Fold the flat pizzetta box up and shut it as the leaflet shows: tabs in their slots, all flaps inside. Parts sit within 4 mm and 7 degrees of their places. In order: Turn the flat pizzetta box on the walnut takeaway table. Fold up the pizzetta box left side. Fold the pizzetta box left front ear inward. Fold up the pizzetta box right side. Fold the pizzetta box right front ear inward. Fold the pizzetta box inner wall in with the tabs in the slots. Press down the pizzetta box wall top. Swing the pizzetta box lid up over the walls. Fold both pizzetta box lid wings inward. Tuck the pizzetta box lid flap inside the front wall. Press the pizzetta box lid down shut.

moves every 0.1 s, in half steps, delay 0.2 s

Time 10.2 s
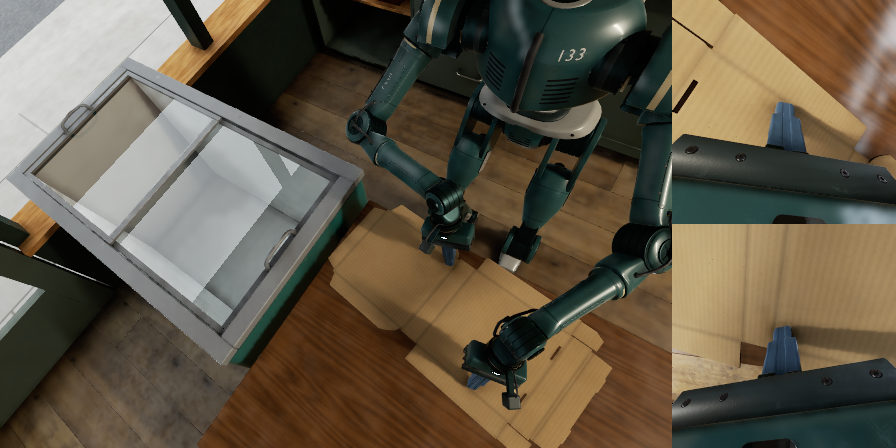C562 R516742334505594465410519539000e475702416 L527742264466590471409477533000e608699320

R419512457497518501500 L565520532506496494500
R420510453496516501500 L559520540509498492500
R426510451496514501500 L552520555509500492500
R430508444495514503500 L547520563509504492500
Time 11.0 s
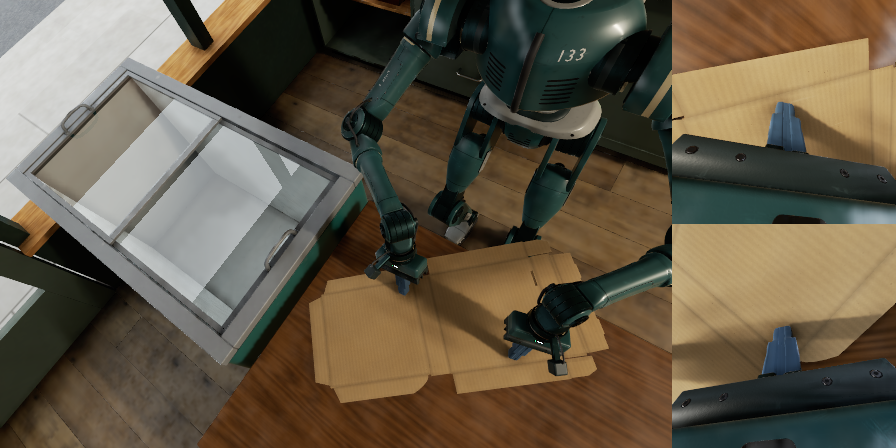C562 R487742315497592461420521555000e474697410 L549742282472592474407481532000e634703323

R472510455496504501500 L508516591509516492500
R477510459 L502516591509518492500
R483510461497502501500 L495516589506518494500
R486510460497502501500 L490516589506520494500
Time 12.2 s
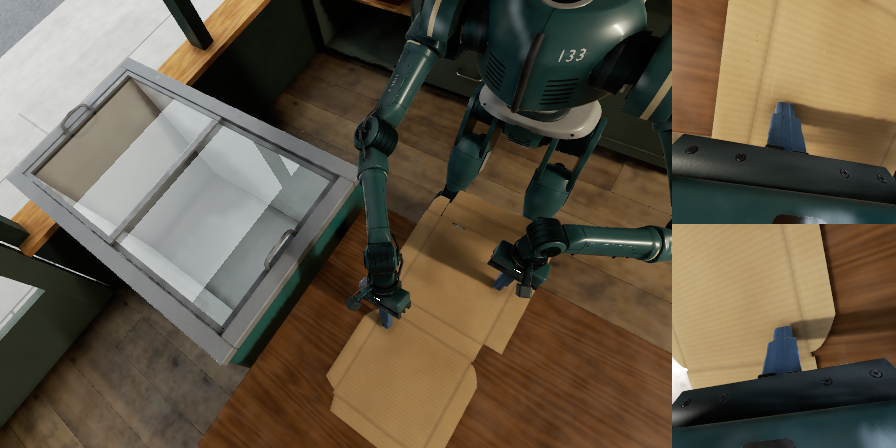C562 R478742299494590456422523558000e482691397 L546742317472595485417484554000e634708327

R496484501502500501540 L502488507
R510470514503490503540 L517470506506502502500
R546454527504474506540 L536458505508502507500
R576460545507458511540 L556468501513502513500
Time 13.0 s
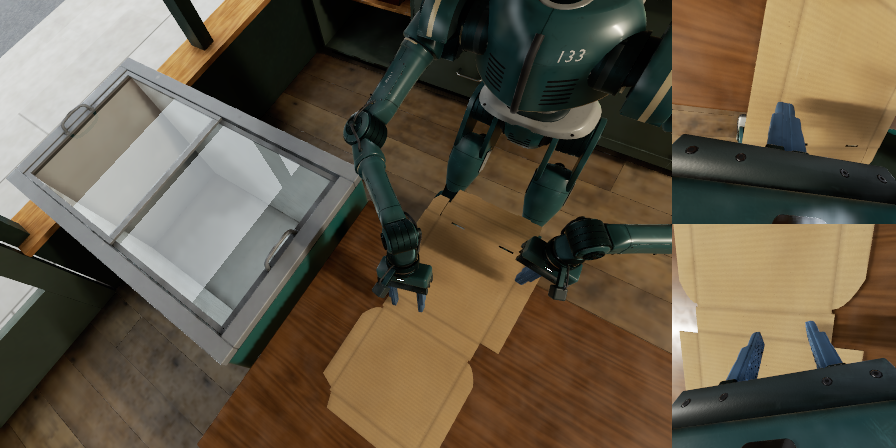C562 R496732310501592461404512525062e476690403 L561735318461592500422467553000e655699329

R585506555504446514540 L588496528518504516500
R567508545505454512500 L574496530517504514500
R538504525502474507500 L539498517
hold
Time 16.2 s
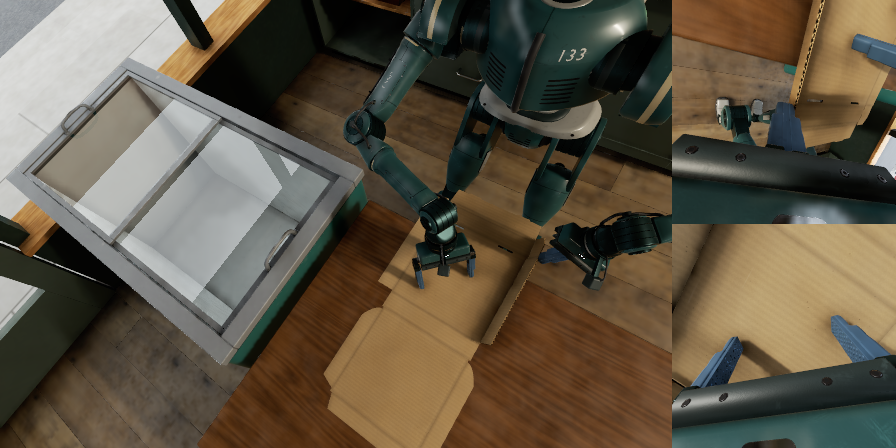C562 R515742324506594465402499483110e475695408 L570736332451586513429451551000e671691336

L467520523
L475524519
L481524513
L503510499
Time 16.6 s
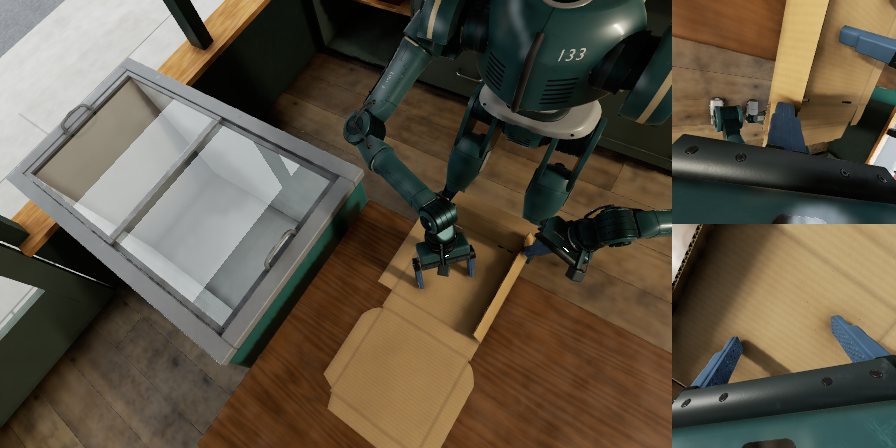C562 R515742324506593465402499483110e475695408 L563738336450586513429451551000e665698336

L524494485
L542496474501500496500
L548508469498502493500
L544524495493504477500
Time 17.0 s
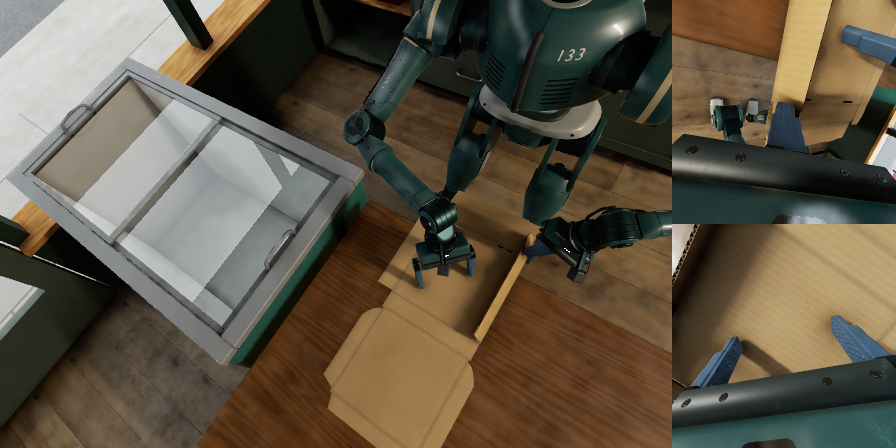C562 R515742324506593465402499483110e475695408 L568737334450586514429451551000e669693336

L537532529487506456500
L517518543486504460500
L492498539
L472488533
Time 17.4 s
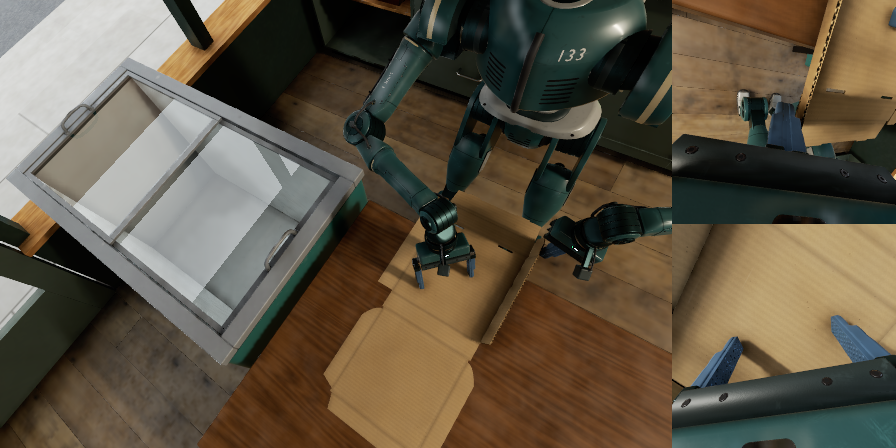C562 R515742324506593465402499483110e475695408 L575742337472596508422472556000e665696335

L461488523
L455488511
L452488499
L454492485
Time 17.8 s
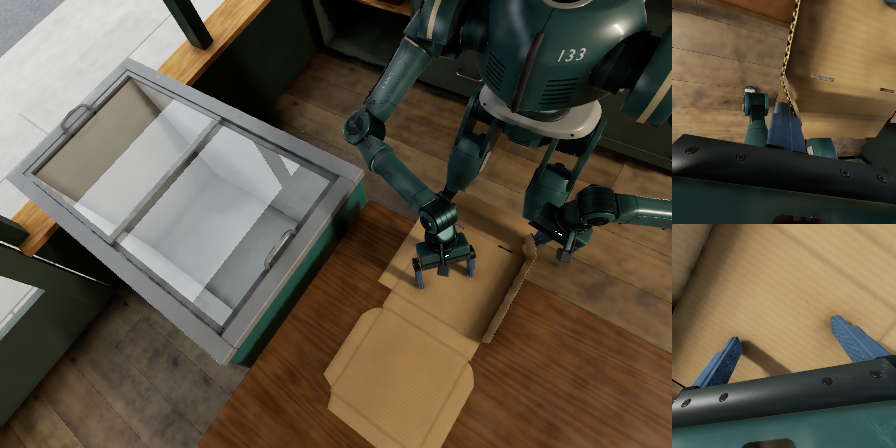C562 R515742324506593465402499483110e475695408 L568739343474596507421474556000e655704333

L459496472
L466500462
L476504458500500500500
L487506462
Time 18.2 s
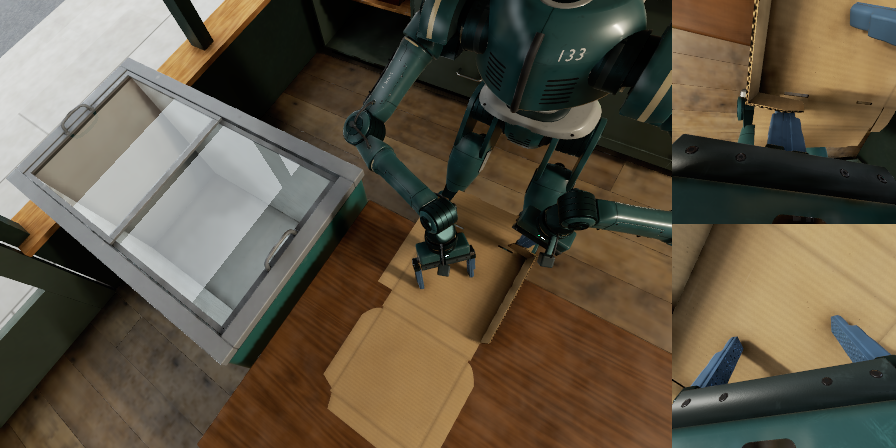C562 R515742324506593465402499483110e475695408 L559738338474596508421474556000e646707331

L495504469
L493488475
L487464481
L485450487
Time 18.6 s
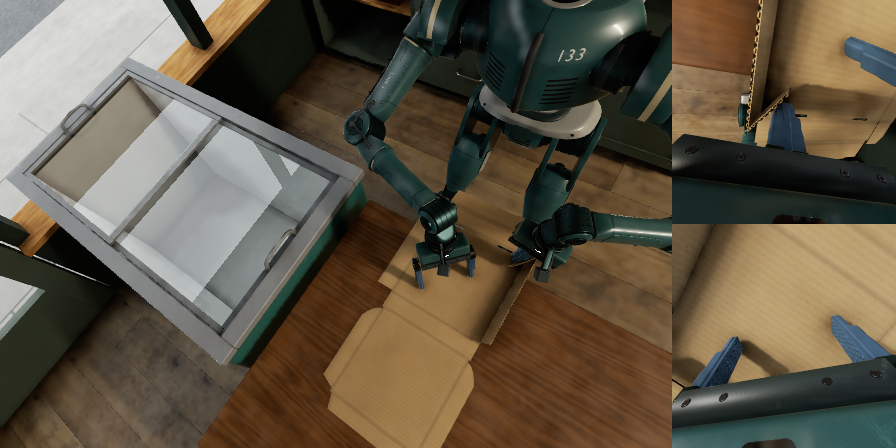C562 R515742324506593465402499483110e475695408 L558737332474596508422474556000e644706329

L485446487
L489464490501500498500
L493486496
hold
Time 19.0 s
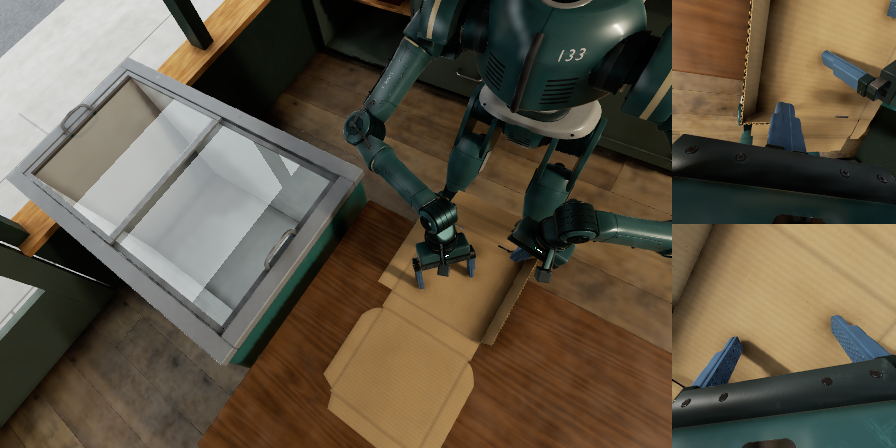C562 R515742324506593465402499483110e475695408 L555727330474596508421474556000e638704325

hold
L499502497
hold
hold
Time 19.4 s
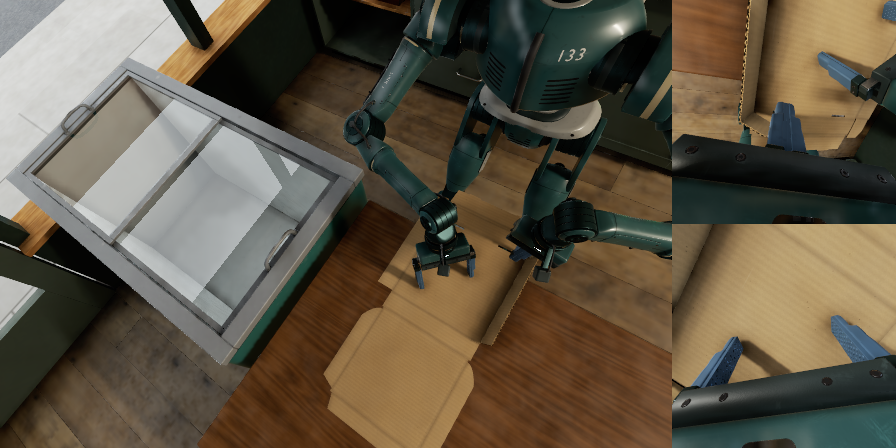C562 R515742324506593465402499483110e475695408 L554726330474596508421474556000e637704325

L499504496
hold
hold
hold
R497494503503502499460 L499502497500500500540
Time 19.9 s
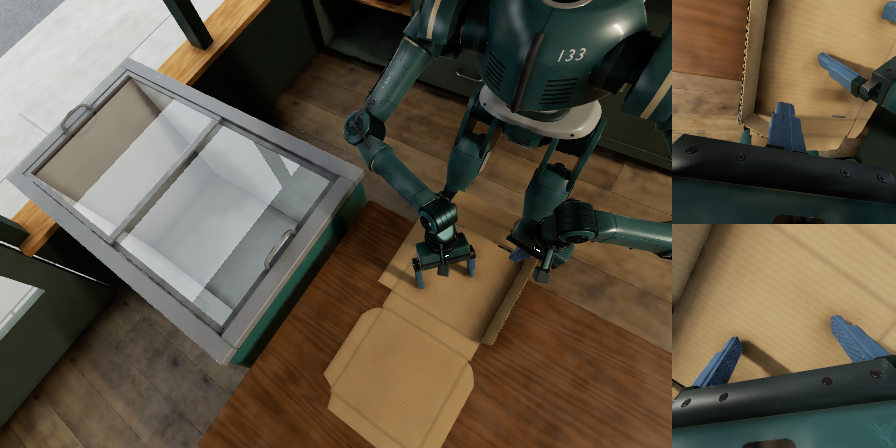C562 R515742323506593465402499483110e475695408 L554727329474596508421474556000e638704325

R490462511503502497460 L497502497500502500540
R476446534501512490460 L489500494496508501540
R467454563502524482460 L479500493491514501540
R460468578504532476460 L473502491491518503540
R460470578504532476460 L471504491491520503540
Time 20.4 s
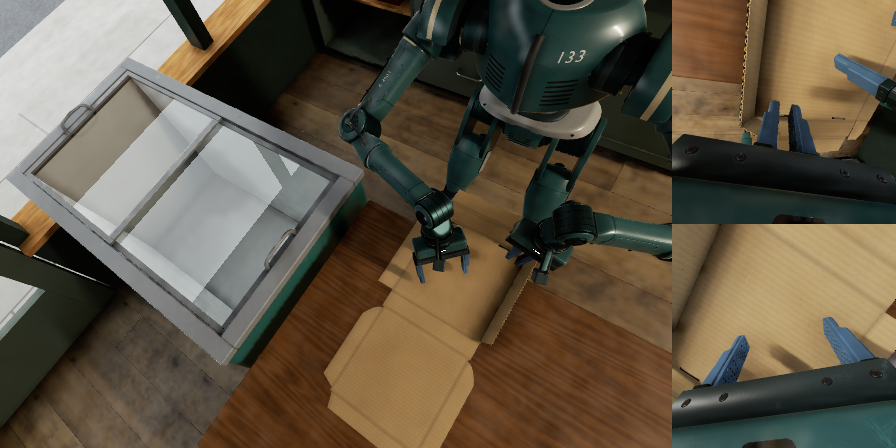C562 R512734329508594466401505489083e469693414 L553727328474596507424475560022e635704324

R460470578504532476460 L474504489491520503540
R464472579504532476460 L472504489489520503540
R477490579504530476460 L461516485486526504537
R490508583504530476460 L447530483482536505500
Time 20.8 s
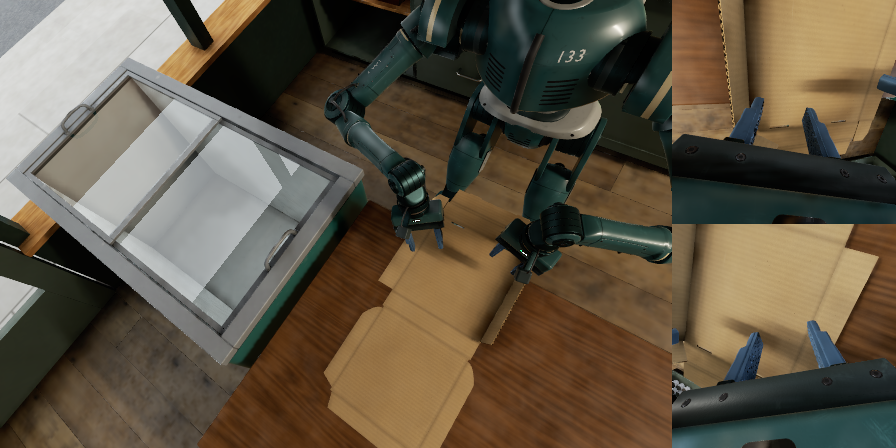C562 R503728345517592464403522512047e461693433 L547727326473596504434478572058e631703323

R498520584504532476466 L440538478479542506500
R501524580504532476500 L438538478477542505500
R503526581502530473500 L438538478477544505500
R503524577502528475500 L442538479477542505500
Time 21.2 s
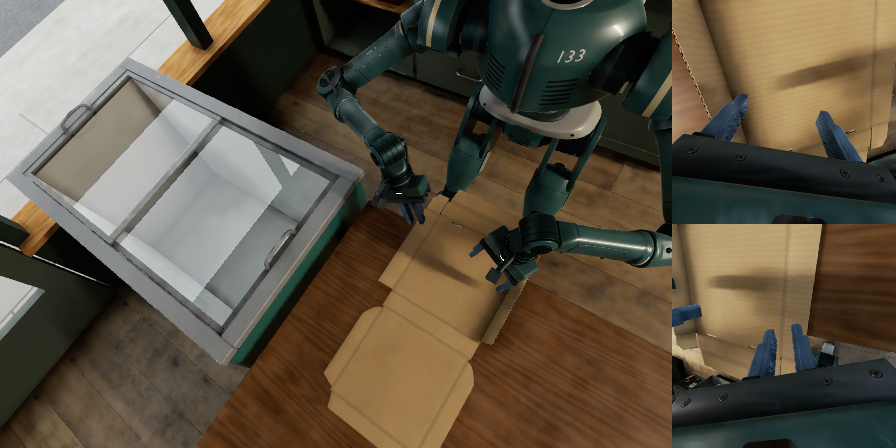C562 R501729363524589461414538534011e458694454 L536734322470596499456487589090e623703322

R503522556503520484500 L457536484484530505500
R502520532503512490500 L475532492491518503500
R500518513 L490528497
R501516504 L497528501
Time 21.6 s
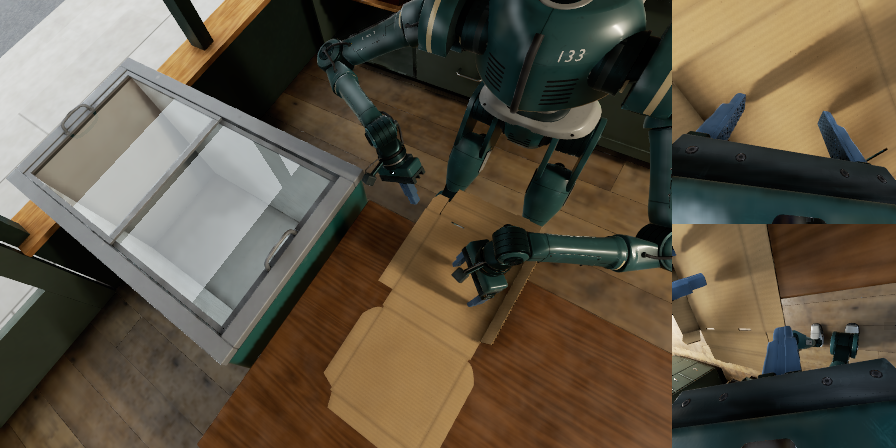C562 R502734377530586458428549549000e459690471 L525742318467594495481499598090e617704322

R498512499500500500500 L500530500500500500500
hold
hold
R499502497
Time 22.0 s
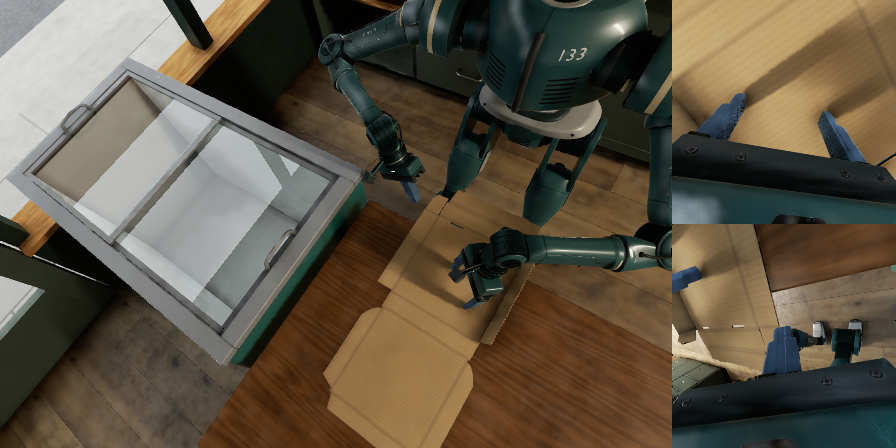C562 R502737378530585457429550550000e459690472 L525742318465594494483500599090e617704322

R499506497
R501522496
R506542496
R508552494
R508548494
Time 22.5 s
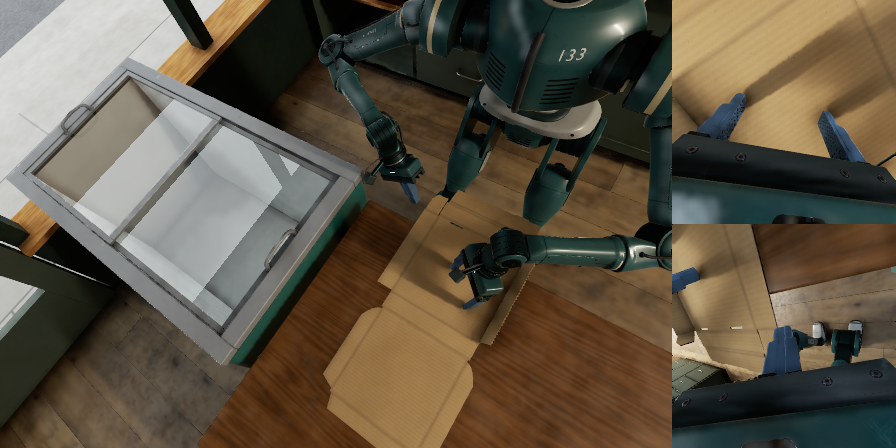C562 R502740378530585457429550550000e460693471 L525742318465594494483500599090e617704322

R511530491
R515506486
R513484487
R509472490
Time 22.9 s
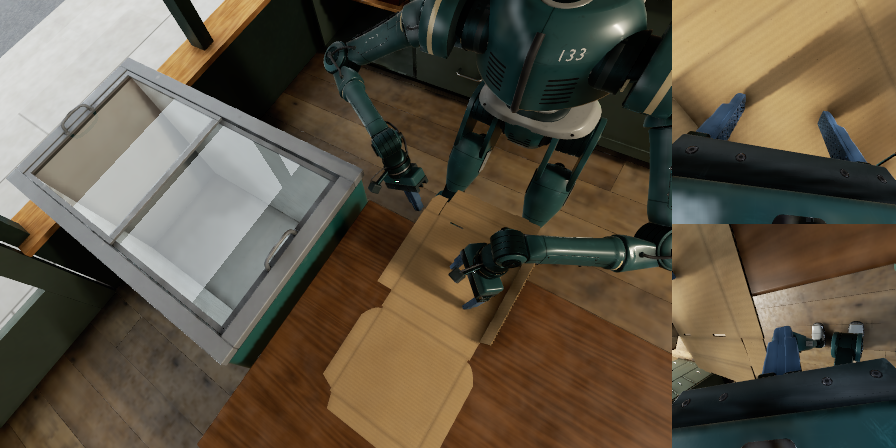C562 R505748377530585457429550550000e462697469 L525742318465594494483500599090e617704322

R507468492
R513466487
R520466483 L499530502
R525466481
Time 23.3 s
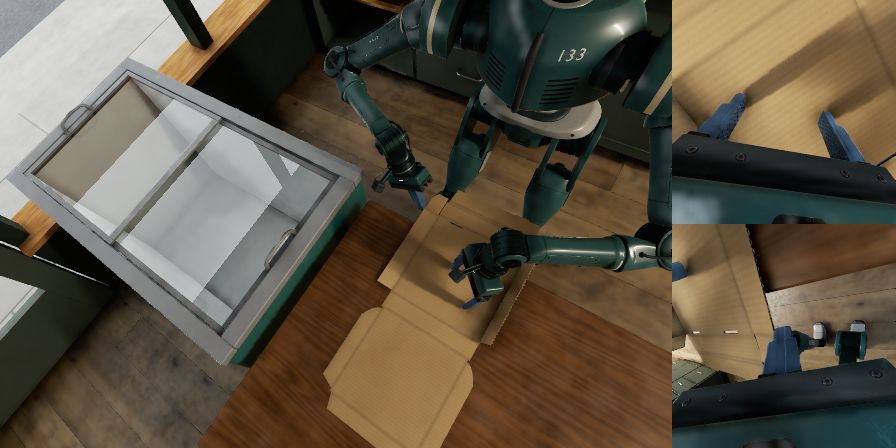C562 R507743375529586458429549551000e462697467 L525742318465594494483500599090e617704322

R531474476
R536482474
R538494472
R538504472
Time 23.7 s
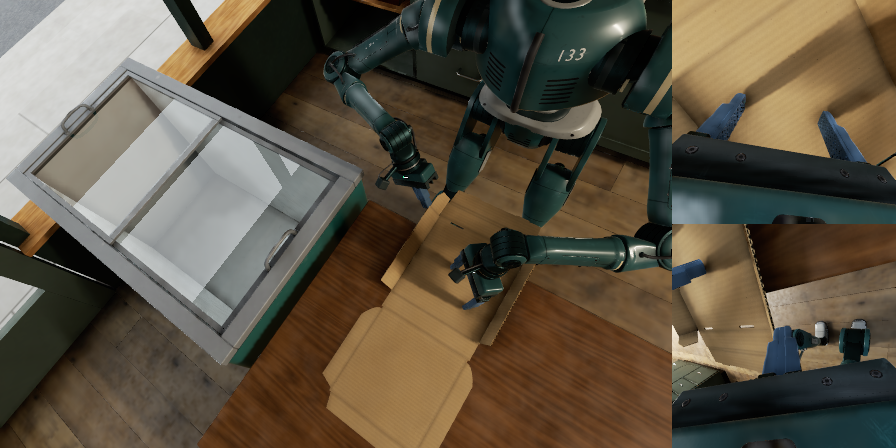C562 R511737372529586458429549551000e462699461 L525742318465594494484500599090e617704322

R536514474
R530522478
R524526485
R513524492
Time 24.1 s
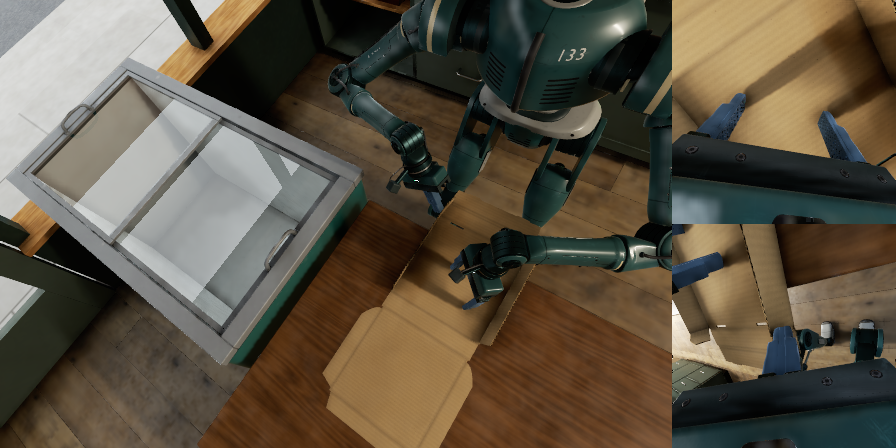C562 R518736368529585457429550550000e465704454 L525742318465594494484500599090e617704322

R489506507
R467492523
R456498532506498502500
R461512538510498507500
